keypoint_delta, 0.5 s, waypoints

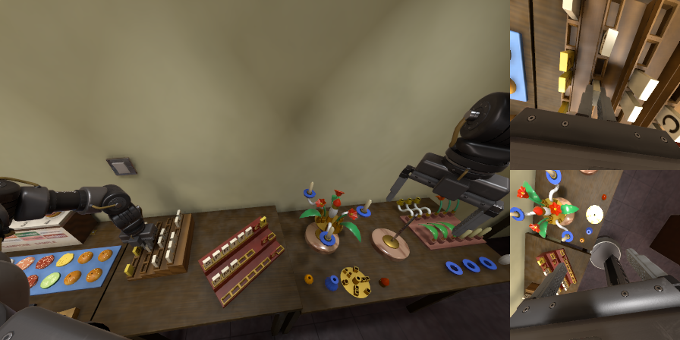R 372 307 239, 0 100 0, 65 0 -76, 110. L -450 698 363, 0 100 0, 99 0 14, 10. Camera 774, 0 62 78, 100 0 0

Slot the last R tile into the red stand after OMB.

R500500500 L507406499490499499510499502
